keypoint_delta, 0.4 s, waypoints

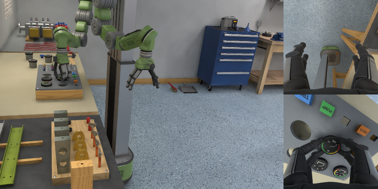R -427 566 1579, 0 100 0, 71 0 -70, 38, tips 19 -26 145, 18 27 146, -18 27 146, -18 -27 146. L 49 479 1312, 0 100 0, -92 0 -40, 126, tips 18 74 147, 18 -74 147, -18 -74 147, -18 74 147. Base. Camera 647, 3 37 93, 100 -9 0

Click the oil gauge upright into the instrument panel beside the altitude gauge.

R501500500494501505504501495t500496500i500504500m500503500r500497500 L501500501499500499499501499 B500500500
